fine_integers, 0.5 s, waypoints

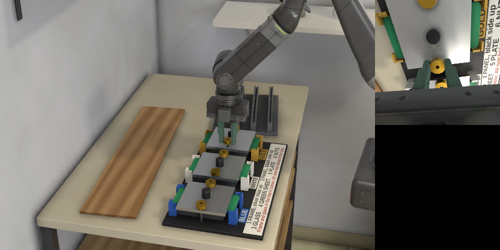R 534 52 77, -1 0 -100, -100 -7 1, 24. Base. Camera 17 1526 948, 35 -81 -47, -92 -39 -2
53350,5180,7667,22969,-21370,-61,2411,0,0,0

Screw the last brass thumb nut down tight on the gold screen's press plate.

53375,5189,6956,18572,-25299,3,0,2,1,0
